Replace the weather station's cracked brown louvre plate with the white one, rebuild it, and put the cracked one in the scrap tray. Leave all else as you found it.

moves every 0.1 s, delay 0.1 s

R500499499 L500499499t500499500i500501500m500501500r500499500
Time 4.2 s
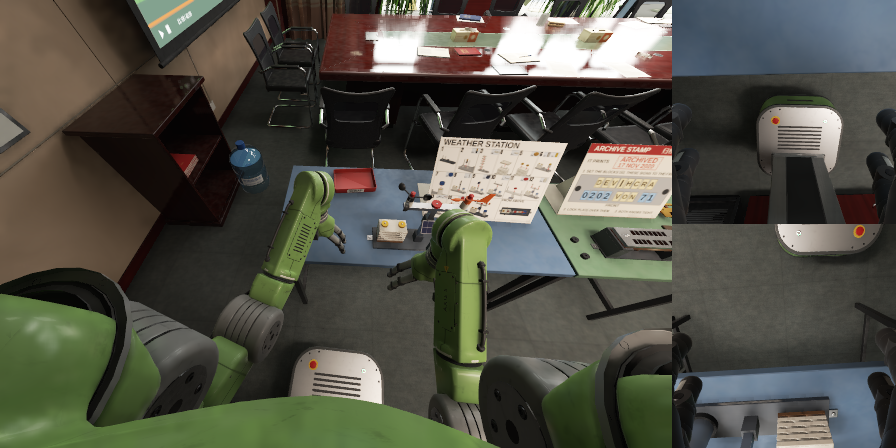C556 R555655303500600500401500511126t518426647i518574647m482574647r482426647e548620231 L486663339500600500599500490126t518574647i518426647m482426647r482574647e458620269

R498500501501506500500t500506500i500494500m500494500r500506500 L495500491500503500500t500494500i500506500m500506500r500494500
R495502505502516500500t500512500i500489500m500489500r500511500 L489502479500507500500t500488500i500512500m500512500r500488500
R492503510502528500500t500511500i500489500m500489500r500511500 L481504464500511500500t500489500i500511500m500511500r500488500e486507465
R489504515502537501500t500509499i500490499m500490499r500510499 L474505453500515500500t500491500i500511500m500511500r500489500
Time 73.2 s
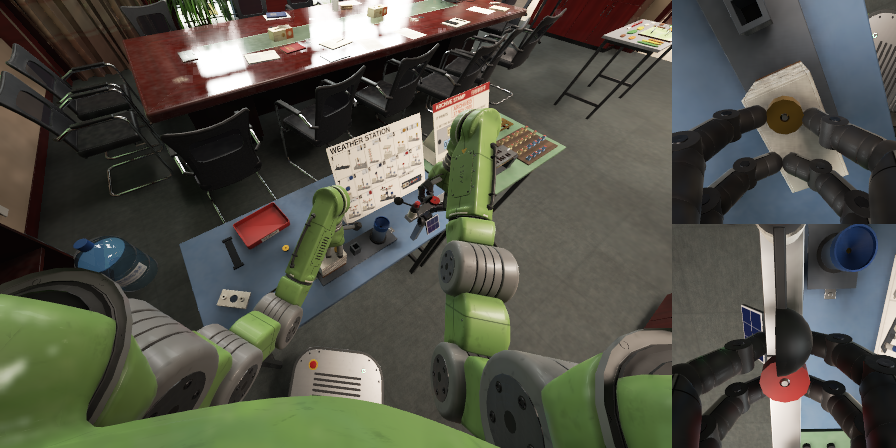C556 R574640360500600500446500584016t518484645i518517645m482517645r482484645e559598287 L496678341500600500512500401024t518520647i518480647m482491643r482507643e464643277

L500500506500546500500i500496500m500489503r500512503
L502499507500556500500t501502500i500498500m500489503r500512503
L504498507500560499500m500492502r500509502
L506499506500561499500m500495501r500505501
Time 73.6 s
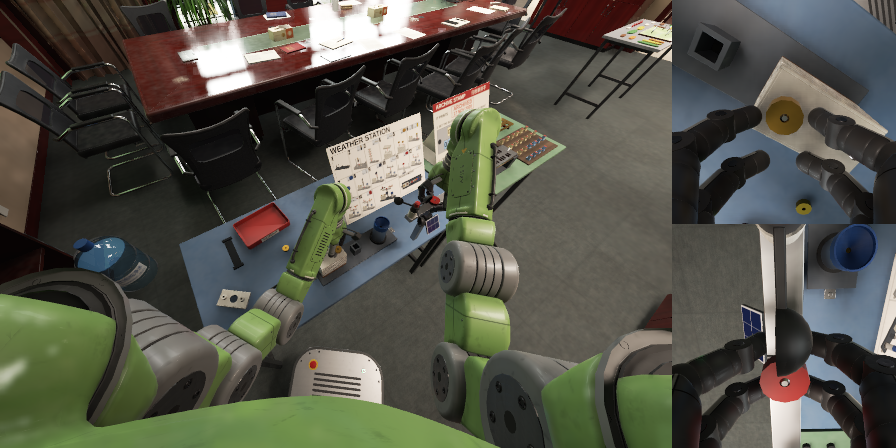C556 R574640360500600500446500584016t518484645i518517645m482517645r482484645e558598287 L497678344500600500446500416032t518524647i518476647m482481646r482519645e465641278

L508499505501562500500r500503501
L509499503501562500500r500502501
L509499500500562500500
L509499498500562500500
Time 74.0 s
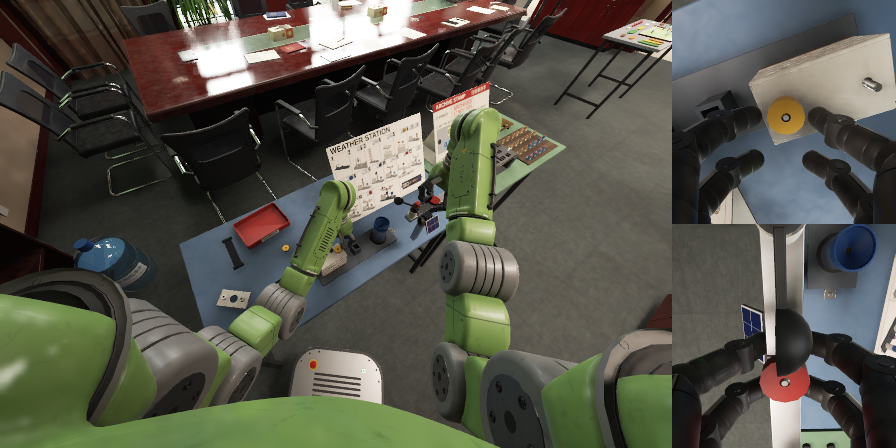C556 R574640360500600500446500584016t518484645i518517645m482517645r482484645e558598287 L500678346500600500401500490032t519524647i518476647m482477646r482523647e466638280

L508499496500561499500
L507499494500561499500
L506499492501562500500
L505499491501562500500
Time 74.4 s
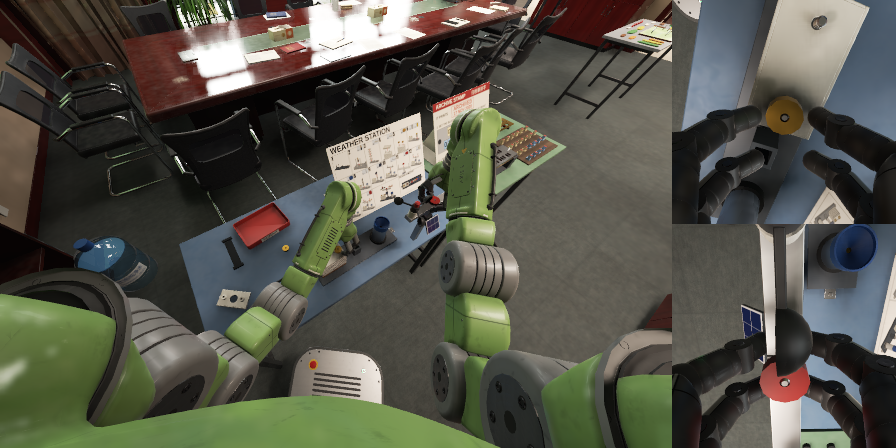C556 R574640360500600500446500584016t518484645i518517645m482517645r482484645e558598287 L504678345500600500430500571032t519524647i518476647m482477646r482523647e467635280

L503499490500561500500
L501499489500561500500
L499499489500561500500
L497499489500562500500
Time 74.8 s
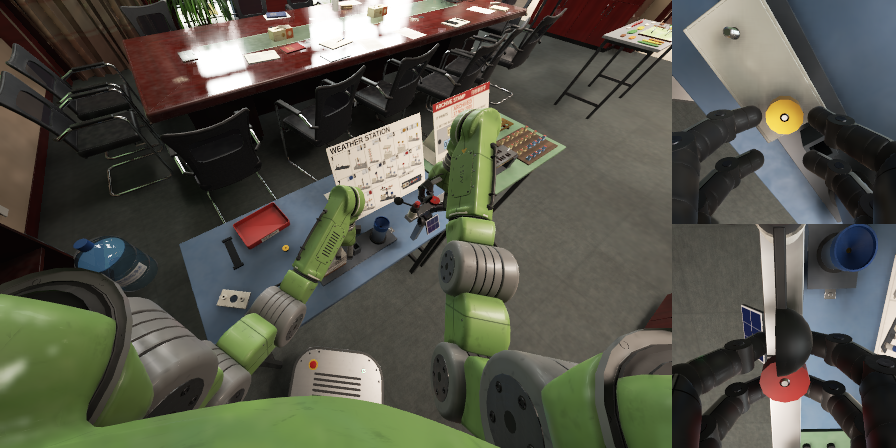C556 R574640360500600500446500584016t518484645i518517645m482517645r482484645e558598287 L505678341500600500511500599032t519524647i518476647m482477646r482523647e467633277

L494499490500562500500
L492500492500562500500
L491500493500561500500
L490499495500561500500
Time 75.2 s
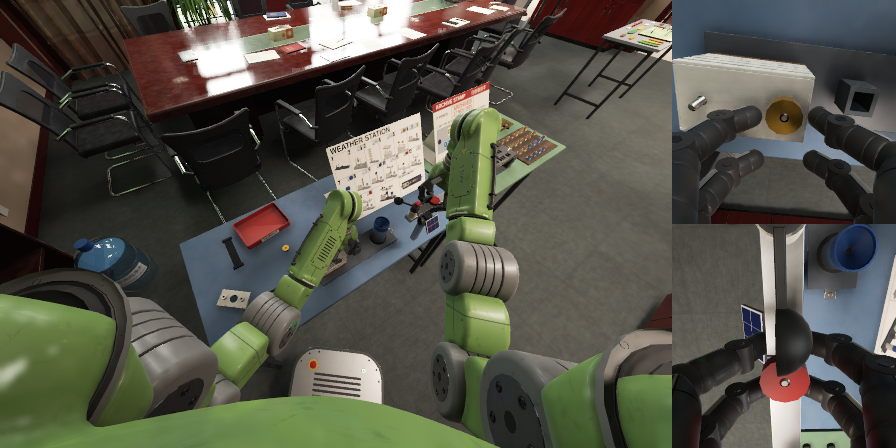C556 R574640360500600500446500584016t518484645i518517645m482517645r482484645e558598287 L503678338500600500585500553032t519524647i518476647m482477646r482523647e465631273

L490499497500562500500
L489499499500562500500
L489499502500562500500
L491499504500560500500
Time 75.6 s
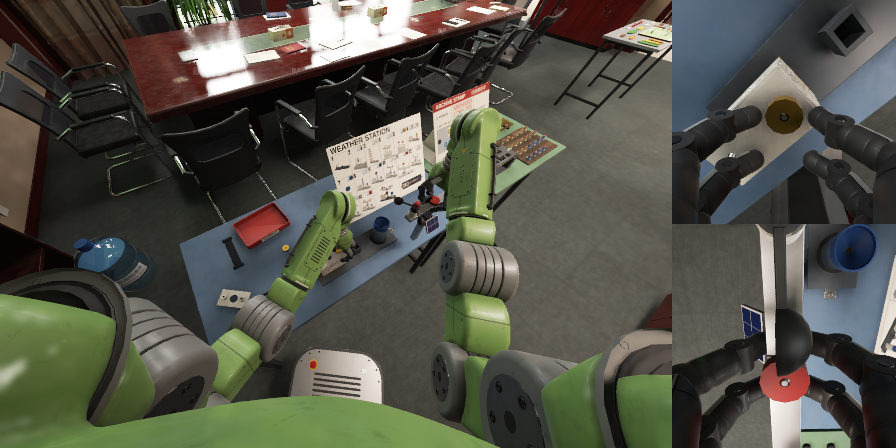C556 R574640360500600500446500584016t518484645i518517645m482517645r482484645e559598287 L499678337500600500595500468032t519524647i518476647m482477646r482523647e462627270

L493500504500552500500
L495500503500540500500
L497499502500523500500
hold
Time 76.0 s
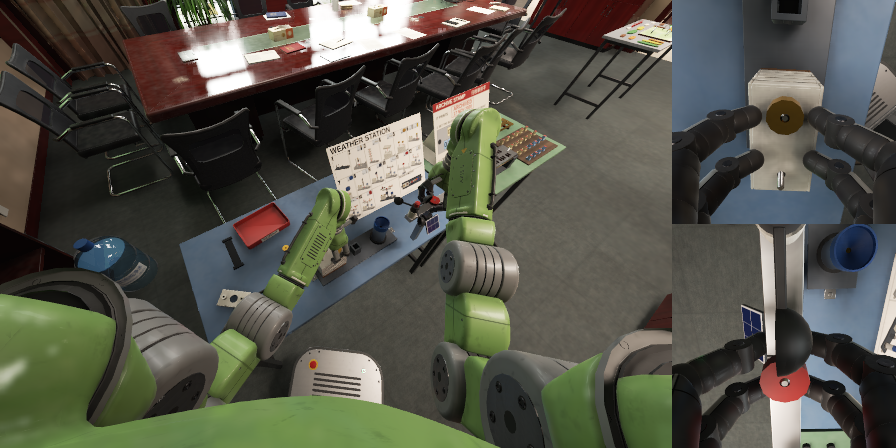C556 R574640360500600500446500584016t518484645i518517645m482517645r482484645e559598287 L497678339500600500553500415032t519524647i518476647m482477646r482523647e461624270

L499499499
hold
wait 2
L500500498500494500500t500494500i500505500m500504501r500495500
L500501497500489500500
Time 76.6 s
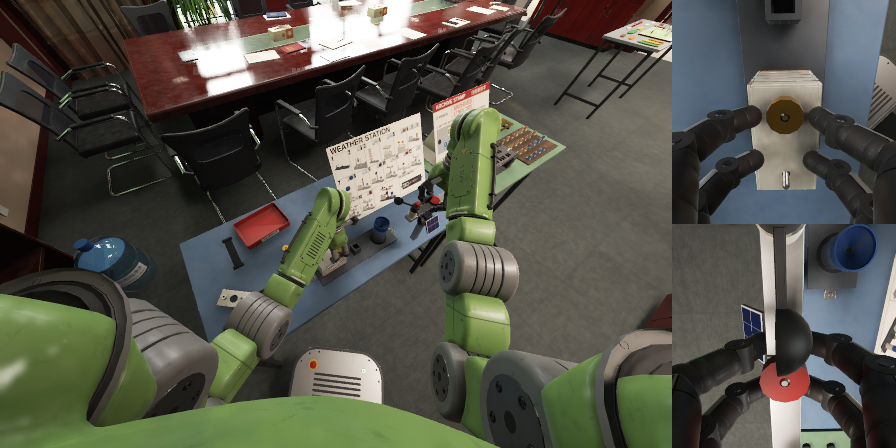C556 R574640360500600500446500584016t518484645i518517645m482517645r482484645e559598287 L496678339500600500551500414032t519524647i518476647m482477646r482523647e461623271

L500501497501491500500t500494500i500505500m500505500r500495500
Lt500499500i500505500m500506500r500495500
L499499499500499500500t500495498i500506498m500506498r500495498
L500499499500497500500t500489496i500515495m500513495r500487495
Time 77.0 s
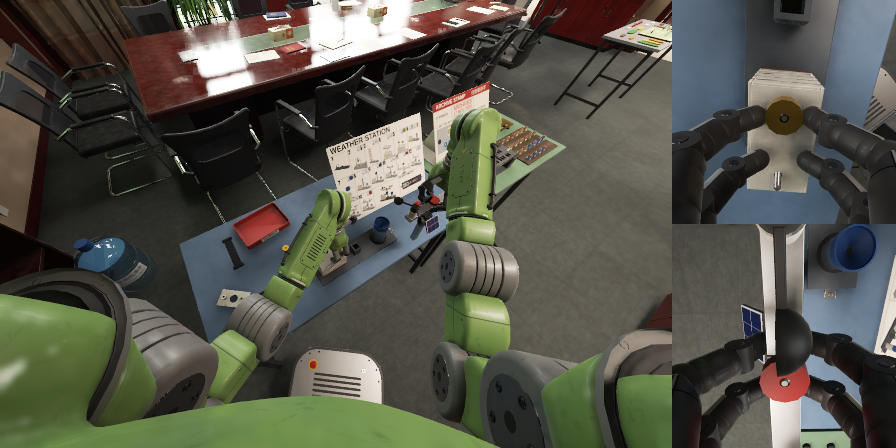C556 R574640360500600500446500584016t518484645i518517645m482517645r482484645e558598287 L497679339500600501560501420024t519520647i518480647m482482647r482517647e461624270

L501500497500485500500t500483493i500522490m500519491r500481491
L503499496500471500500t500482493i500523490m500517492r500483492
L505499495500456499500t500482493i500524490m500512495r500488495
L507499495500446499500
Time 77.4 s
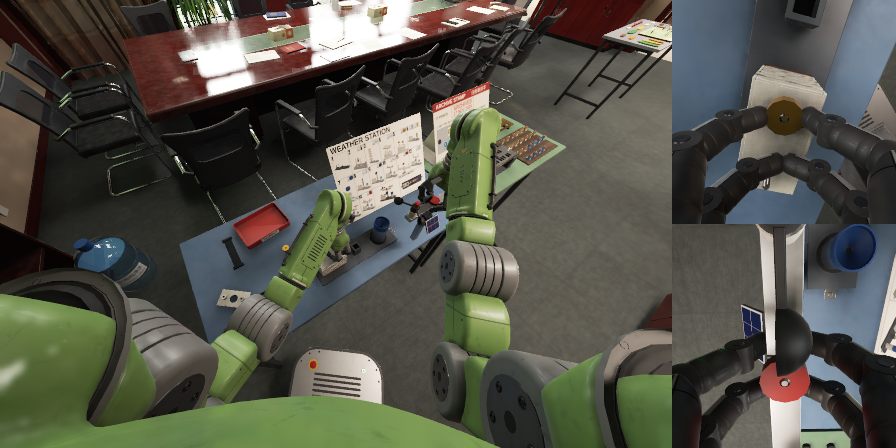C556 R574640360500600500446500584016t518484645i518517645m482517645r482484645e559598287 L497679338500600500576500435020t519518647i518482646m482494642r482506642e462625270

L509499497500441500500
L509499499500439500500
L509499501500439500500
L508499502500439500500
